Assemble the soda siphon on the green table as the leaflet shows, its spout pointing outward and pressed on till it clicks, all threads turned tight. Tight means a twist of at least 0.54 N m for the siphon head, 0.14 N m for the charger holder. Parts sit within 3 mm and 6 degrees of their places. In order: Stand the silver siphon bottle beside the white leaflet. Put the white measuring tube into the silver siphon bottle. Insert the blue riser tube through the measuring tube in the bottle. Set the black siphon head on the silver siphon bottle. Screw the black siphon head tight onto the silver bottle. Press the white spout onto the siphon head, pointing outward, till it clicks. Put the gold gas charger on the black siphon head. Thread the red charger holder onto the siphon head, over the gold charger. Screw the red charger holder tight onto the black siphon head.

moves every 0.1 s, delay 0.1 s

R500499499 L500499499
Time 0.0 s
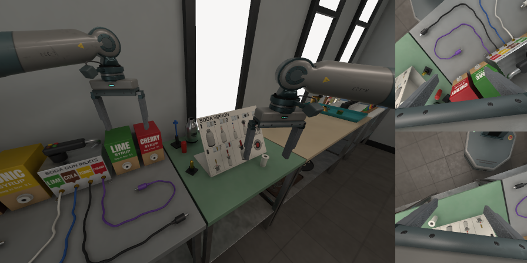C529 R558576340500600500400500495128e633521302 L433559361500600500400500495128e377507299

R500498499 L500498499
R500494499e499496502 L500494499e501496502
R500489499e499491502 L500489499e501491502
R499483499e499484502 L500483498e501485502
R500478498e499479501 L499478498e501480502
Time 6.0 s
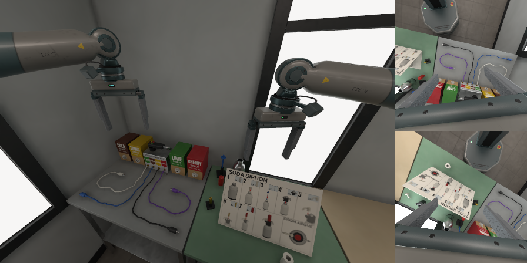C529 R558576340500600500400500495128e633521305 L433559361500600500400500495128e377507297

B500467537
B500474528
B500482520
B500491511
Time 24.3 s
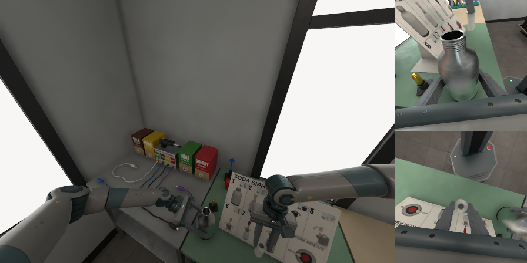C529 R554652309495599484406501533036e635560310 L512681336584550478474500403085e392604314

R436460537e444477548
R436461537e443477543
R436461537e442478538
R436463537e441479534
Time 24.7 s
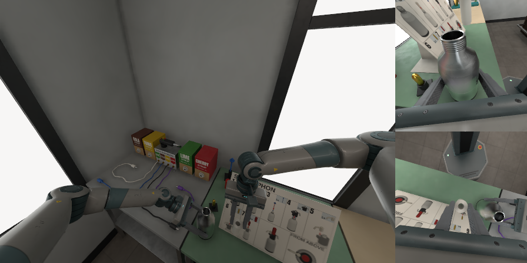C529 R533638322495598483406501533036e616552325 L512680336584550478474500403085e392603314

R436467537e438483531
R444478532e445489525
R459493523
R476504514
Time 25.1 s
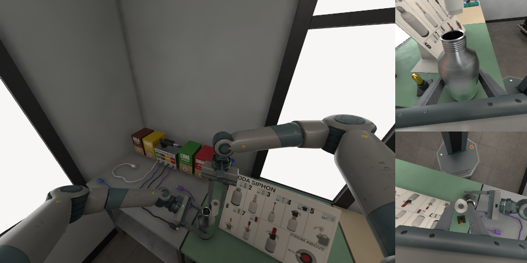C529 R513629334495598483406501533036e598547334 L513681336584550478474500403085e393604314

hold
R497503501
hold
hold
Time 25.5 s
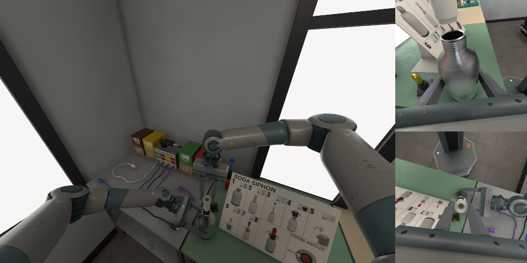C529 R509631337494598484406500533036e595548335 L512681336584550478474500403085e392604314

hold
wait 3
R501499498
hold
hold
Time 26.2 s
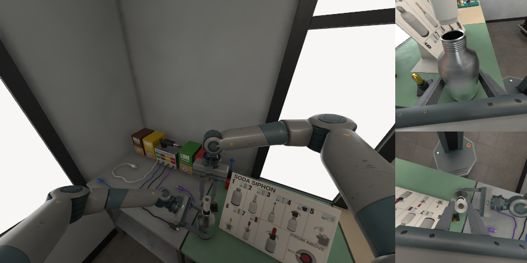C529 R509631337494599484406500533036e595549335 L512681336584550478474500403085e392604314

hold
hold
R499505498
R499510497
R499516497
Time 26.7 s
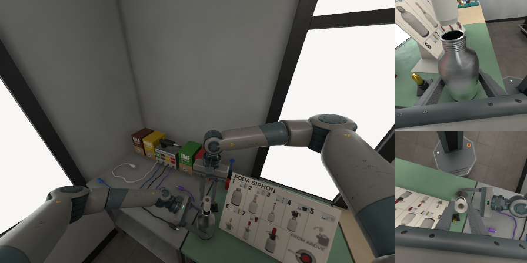C529 R509632336494598484406500533036e595550335 L512681336584550478474500403085e392604314

R499519498
R499523498
R500528499
R500530499
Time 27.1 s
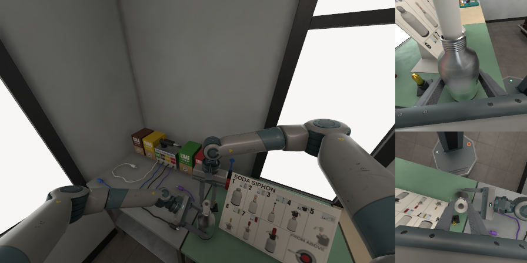C529 R508640336494598484406500533036e594554335 L512681336584550478474500403085e392604314

R500530499501500500500
R500525498
R500518498
R500510499
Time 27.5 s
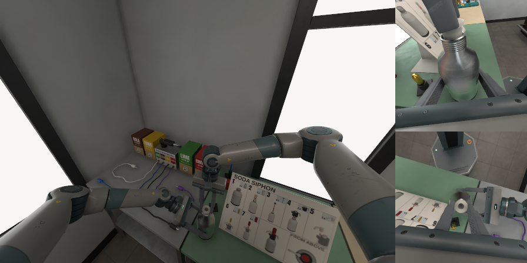C529 R509649336495599484406500533036e594560336 L512681336584550478474500403085e392604314

hold
hold
hold
hold
R500499498500500500519
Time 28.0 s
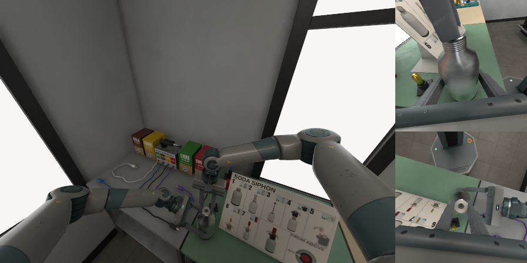C529 R509650336494599484406500533036e593561336 L512681336584550478474500403085e392604314

hold
hold
R500499499
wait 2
R500494499
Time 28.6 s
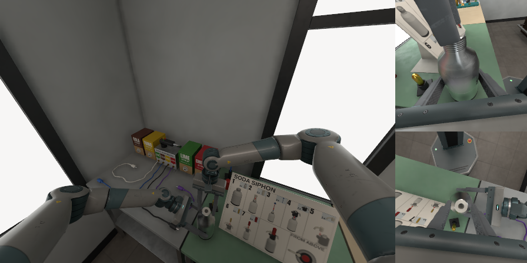C529 R509650336494599484406500533055e594561336 L512681336584550478474500403085e392604314

R500484499e499489501
R502467502e501478499
R505450508501500499500
R512441519502500499500
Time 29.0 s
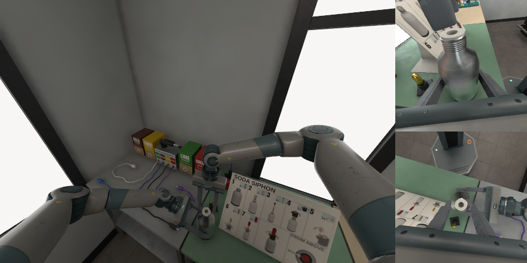C529 R509642337495599485406500533055e594555335 L512681336584550478474500403085e392604314

R519440533504500499500
R527448547505500498500
R534460557506500497500e513477492
R538472564507500497500e512485493
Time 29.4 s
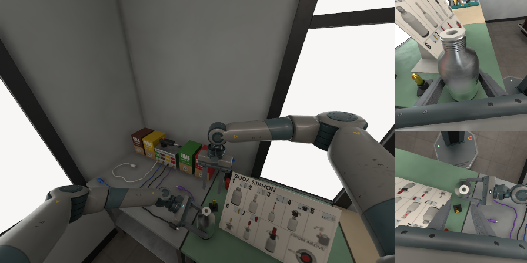C529 R517624351496599490406500533055e600544333 L512680336584550478474500403085e392603314

R540482567508500497500e509491495
R541489569509500497500e506497497
R541492570509500497500e502500499
R541494571509500496500e498502501
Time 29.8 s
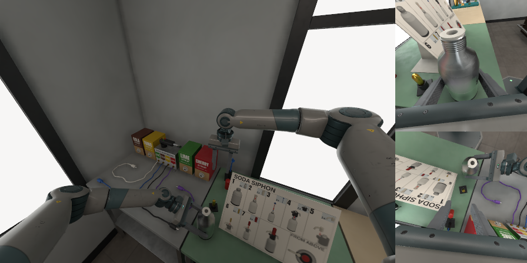C529 R530619374499600498406500533055e603542331 L512681336584550478474500403085e392604314

R541495571509500496500e494503503
R541498571509500496500
R541503570509500497500
R540512568509500497500
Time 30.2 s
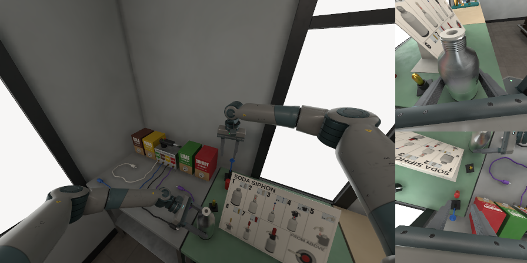C529 R544618398502600507406500533055e601543332 L512681336584550478474500403085e392604314

R538524565509500497500
R533538556507500497500
R525552543506500497500
R516555527
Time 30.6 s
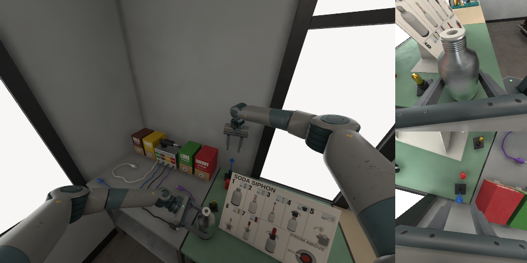C529 R555629418505599514406500533055e595552335 L512681336584550478474500403085e392604314

R508549514
R503534505
R500519500
R499507499
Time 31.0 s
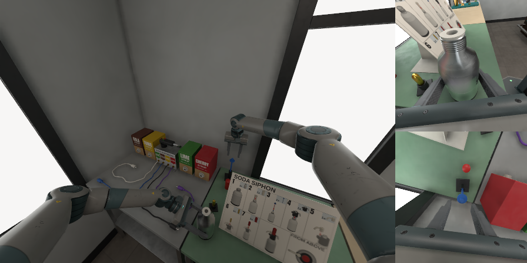C529 R557643422506599516406500533055e592560336 L512681336584550478474500403085e392604314

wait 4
R499499498
hold
R499498498
R499498498
hold
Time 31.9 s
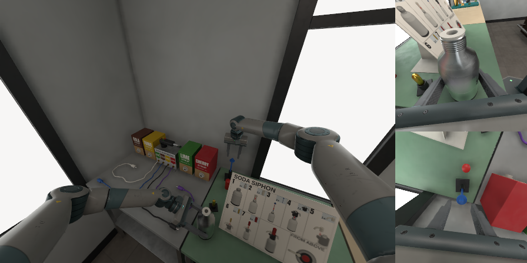C529 R557643422506599516406500533055e592560336 L512681336584550478474500403085e392604314

hold
R499505497500500500493
R499512497
R499517497
R499517498
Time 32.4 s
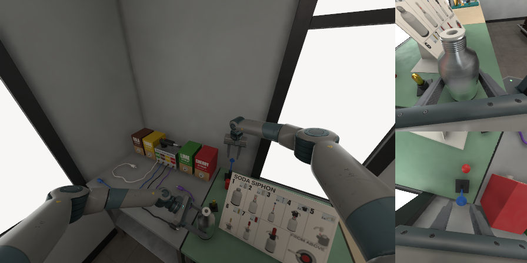C529 R557646421506599516406500533048e592562336 L512681336584550478474500403085e392604314

R499511498
hold
hold
hold
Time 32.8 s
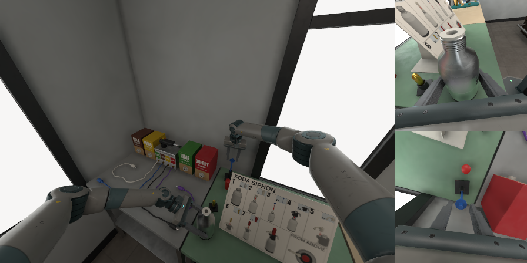C529 R557650421506599516406500533048e592564336 L512681336584550478474500403085e392604314

hold
R500499498501500500460
hold
hold
hold
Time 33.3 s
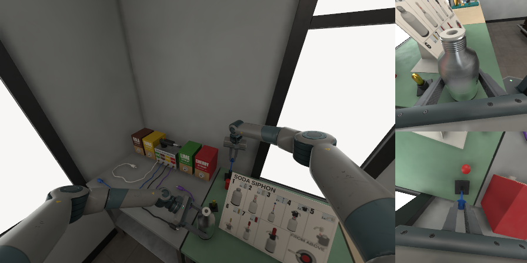C529 R557650421506598517406500533012e592564336 L512681336584550478474500403085e392604314

R499497498
R499489499500500500495
R499479499
R500464499
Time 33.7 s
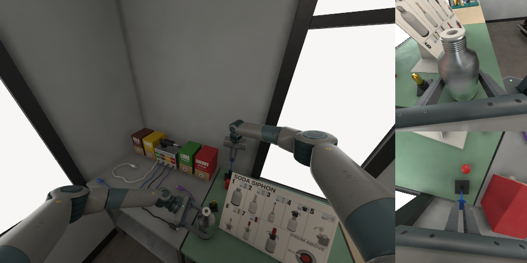C529 R557647421506598517406500533012e593562336 L512681336584550478474500403085e392604314

R499452497
R496441491e503466498
R491437482
R480444465
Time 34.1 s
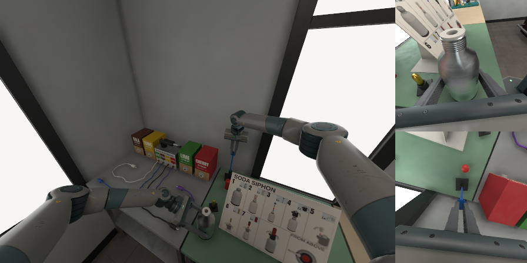C529 R555630419506598517406500533012e595551335 L512681336584550478474500403085e392604314

R471456448499500500500
R465468437
R462474432
R462477430
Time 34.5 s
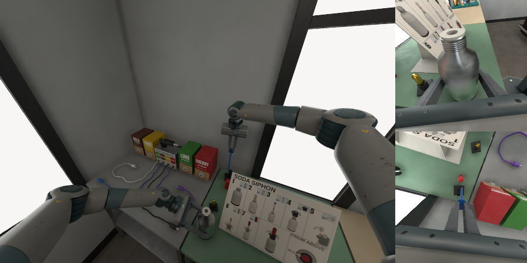C529 R545617402506598517406500533012e602541331 L512681336584550478474500403085e392604314

R461479430
R461480429
R460480430e494480498
R460480429e488478500
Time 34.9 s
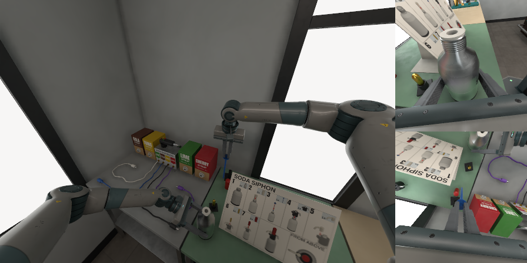C529 R533610379506598517406500533012e604535328 L512681336584550478474500403085e392604314

R460480429
R460481429
R460482429
R460485430
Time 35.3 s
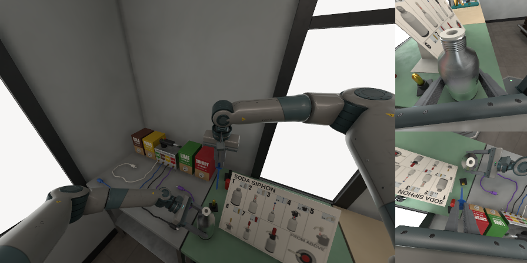C529 R520604356506598517406500533012e599527329 L512681336584550478474500403085e392604314

R462491434e466481506
R470502448e470490507
R480510465
R490512481
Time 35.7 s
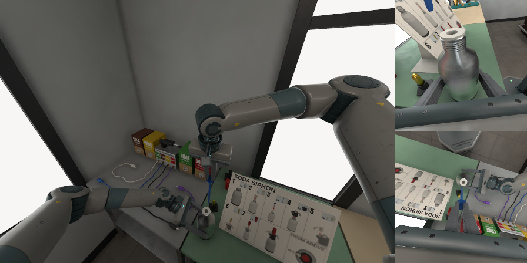C529 R510603338506598517406500533012e589522331 L513681336584550478474500403085e393604314

hold
hold
hold
hold
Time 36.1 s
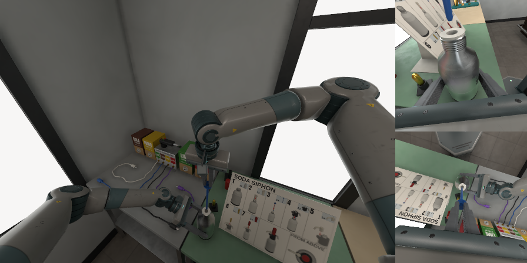C529 R509605336506599516406500533012e588523331 L512681336584550478474500403085e392604314

R499505499
R499511499
R499518499
R500522499500500501500
R500531498
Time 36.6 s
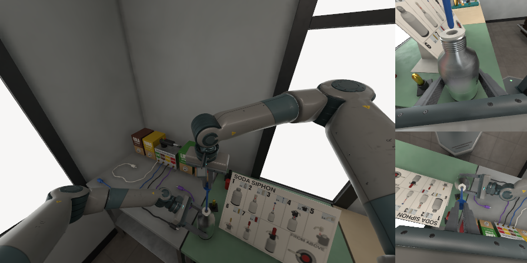C529 R508609336506599516406500533012e587527333 L512681336584550478474500403085e392604314

R500539498
R500546498e495529509
R500549498
R500550499
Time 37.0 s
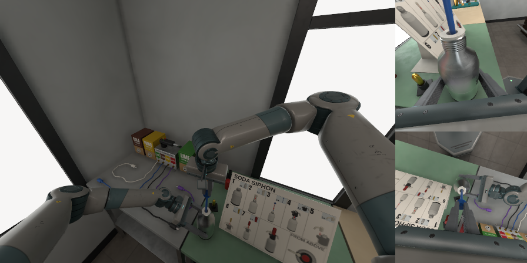C529 R508623336505599516406500534012e586536336 L512681336584550478474500403085e392604314

R500551498
R500548499
R500544498
R500534499
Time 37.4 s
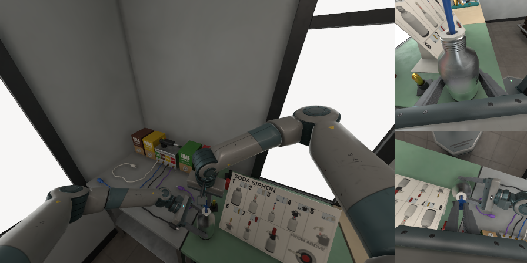C529 R508637336505599516406500533012e584545338 L512681336584550478474500403085e392604314

R500523499
R501512499
R500505498
R500501498
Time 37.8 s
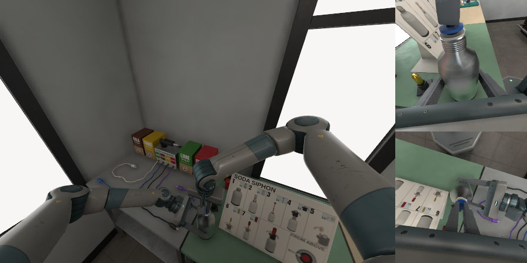C529 R509647336505599516406500533012e584552338 L512681336584550478474500403085e392604314

hold
hold
R500499499500500500540
R500499499500500500540
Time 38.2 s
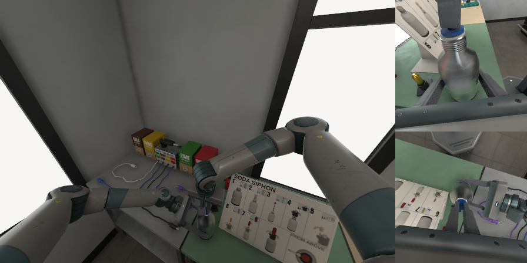C529 R508648336505599516406500533023e584553339 L512681336584550478474500403085e392604314

R500499499500500500540
R500499499500500500535
hold
hold
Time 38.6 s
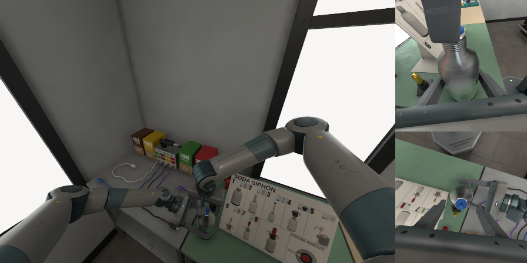C529 R508648336505599516406500533086e584553339 L512681336584550478474500403085e392604314

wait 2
R500497499
R500488499
R500476499
R500457499500502500500e504469496
R501440499500505500500e504457493
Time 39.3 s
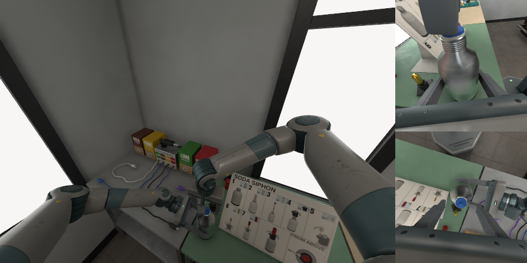C529 R508643336505599516406500533086e584548338 L512681336584550478474500403085e392604314

R500427498500510500500e504448490
R502422498499516500500
R507420499499523500500
R515422501498529500500
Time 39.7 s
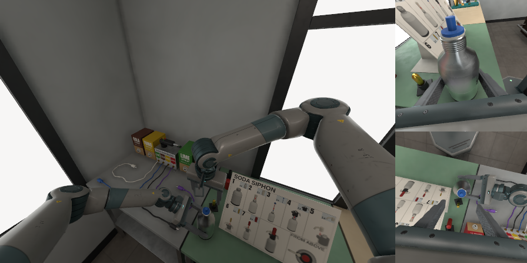C529 R509620336507599515411499545086e586531334 L513681336584550478474500403085e392604314

R531431505498537501500e527459477
R547444509498543501500
R562463513499549502500
R572482515499553502500
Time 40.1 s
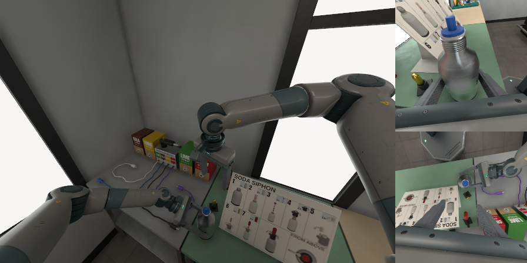C529 R520598339511599509438500578086e599519326 L513681336584550478474500403085e393604314

R576499517499556502500e560508471
R576510517499557502500e558514470
R575517517500557501500e554517470
R574521517501557501500e551521470
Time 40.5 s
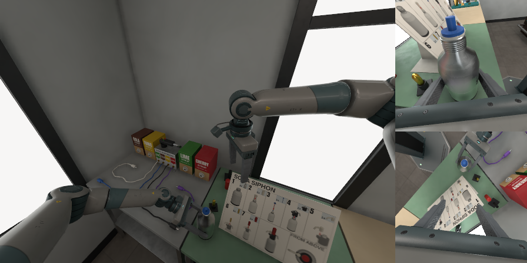C529 R544597345511599500497500600086e619522315 L512681336584550478474500403085e392604314

R573524517501556501500e548523469
R572525517501556502500e543523469
R572525517502556501500
R572524518502557501500
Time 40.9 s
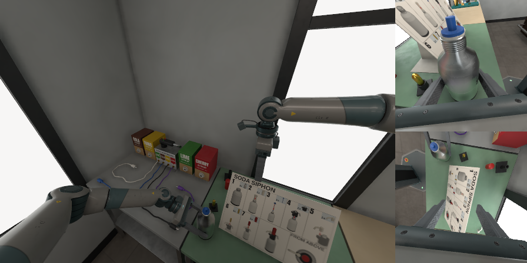C529 R568606351506600494559501581086e635530304 L512681336583550478474500403085e392604314

R572525518502557500500
R572525518503557500500
R572525519503556500500e523519475
R573525519503556499500
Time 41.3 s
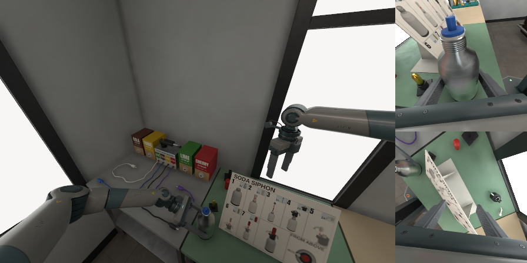C529 R593614358501600494596501527086e645538294 L512681336583550478474500403085e392604314

R572527519503557499500
R570530519503556498500
R568536518503555498500
R565541517502552498500e503517499
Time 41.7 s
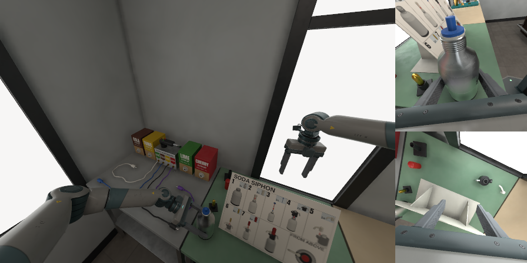C529 R617624365498600496593500463086e650544288 L512681336583550478474500403085e392604314

R559549516502547498500e499519506
R553555515502541498500e495519512
R543563512502534497500
R533568509502527498500
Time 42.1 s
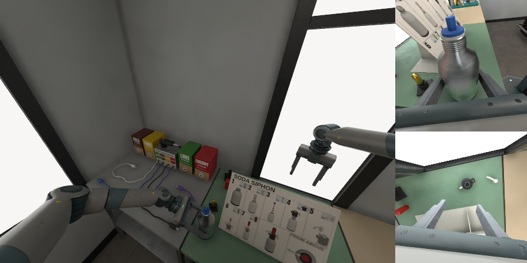C529 R637641370498600498560500420086e650551290 L512681336583550478474500403085e392604314

R521572506502519498500
R511571503501512498500
R503560501501507499500
R499545500
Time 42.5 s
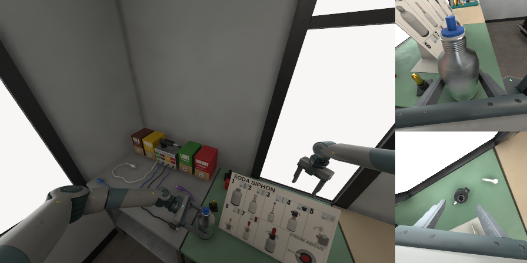C529 R644665372500600499541499409086e646561296 L512681336583550478474500403085e392604314

R499526500
hold
hold
R498499499
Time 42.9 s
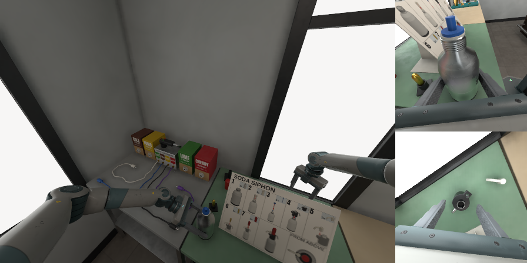C529 R645674373500600500539500408086e645565298 L512681336583550478474500403085e392604314

hold
hold
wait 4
R499505498
R499514498
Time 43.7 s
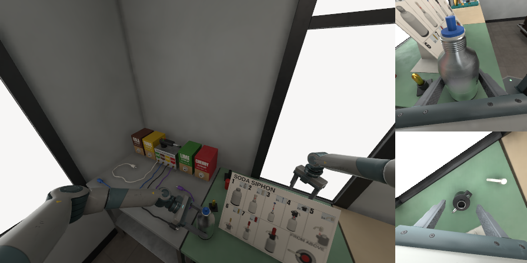C529 R644675373500600500539500408086e645565298 L512681336583550478474500403085e392604314

R499524498
R498530498
R498528499
R498523499
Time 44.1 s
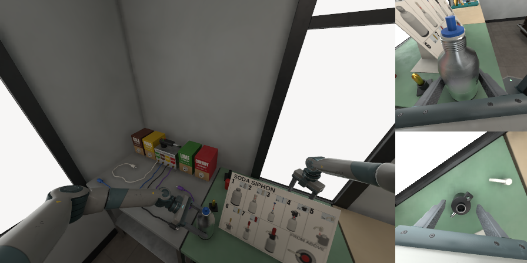C529 R644684372499600500539500408086e642570300 L512681336583550478474500403085e392604314

R500513499
hold
hold
hold
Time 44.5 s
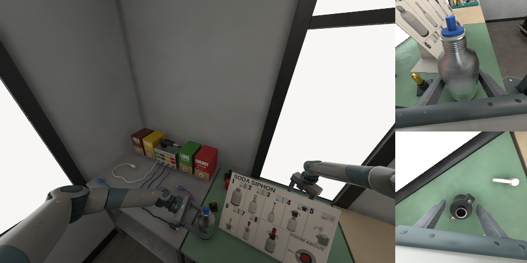C529 R644688372500600500539500408086e641572301 L512681336583550478474500403085e392604314

R499498499500500499460
R499498499500500499460
R499498499500500500460
R499498499500500500490
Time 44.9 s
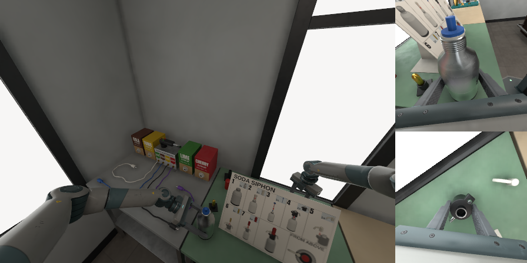C529 R644688373500600500539500408055e641572301 L512681336583550478474500403085e392604314

R499497498500500500490
R499488498501500500490e500492503
R499475498501499500500e504485499
R499455499501496500500
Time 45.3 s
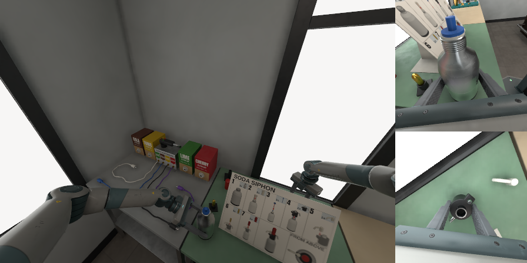C529 R644685372500600500539500408055e642570300 L512681336583550477474500403085e392604314

R498438498500492500500
R499426499499485500500
R497420498499478500500
R491419497499470500500
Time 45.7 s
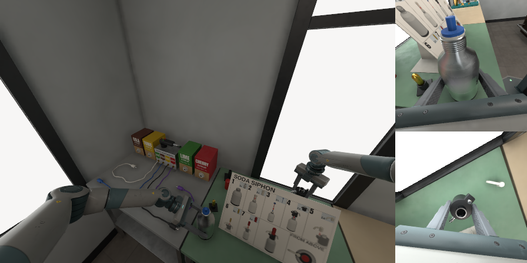C529 R644663373500600500552500415055e647559295 L512681336583550478474500403085e392604314

R484421494500462500500
R472425491500454500500e506471488
R462431489499448500500
R451440486499444500500
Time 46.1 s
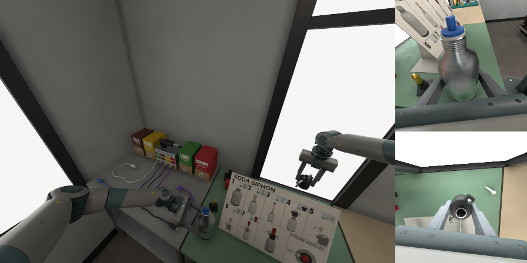C529 R637638371500600501586500449055e651549288 L512681336583550478474500403085e392604314

R444449484499441500500
R438457483499440500500
R434464482499439500500e493485508
R431470481499440501500e490483512
